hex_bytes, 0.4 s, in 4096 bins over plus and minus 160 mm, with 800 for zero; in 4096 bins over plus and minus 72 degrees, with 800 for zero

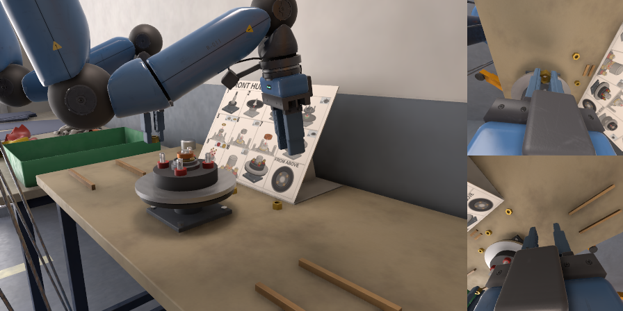R 98 155 632, 15 99 4, 27 0 -96, 34. L -199 188 873, 0 100 1, 83 -1 56, 20. Base. Camera 341, -1 26 96, 100 2 0

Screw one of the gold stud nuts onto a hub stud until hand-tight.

800800800800800800A4141370D7708037F76A6FF1800800800
